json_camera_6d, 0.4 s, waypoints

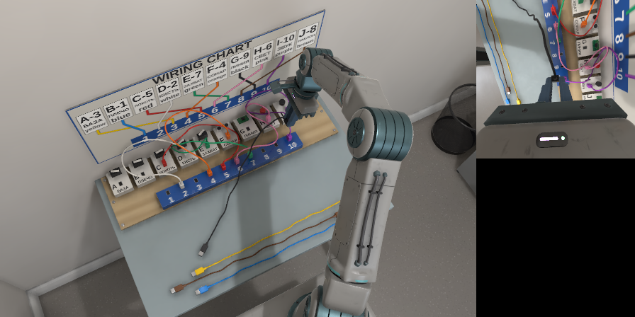R 145 -111 1336, -21 55 81, -36 -81 46, 14. Base. Camera 1358, 1 -43 -90
{"arm": {"position": [0.145, -0.111, 1.336], "rotation": [-0.910, 0.194, -0.367, -0.359, -0.812, 0.461], "gripper": 0.014}, "base": [0.000, 0.000, 0.000]}

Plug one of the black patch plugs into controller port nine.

{"arm": {"position": [0.130, -0.083, 1.423], "rotation": [-0.745, 0.088, -0.661, -0.443, -0.806, 0.393], "gripper": 0.000}, "base": [0.000, 0.000, -0.001]}
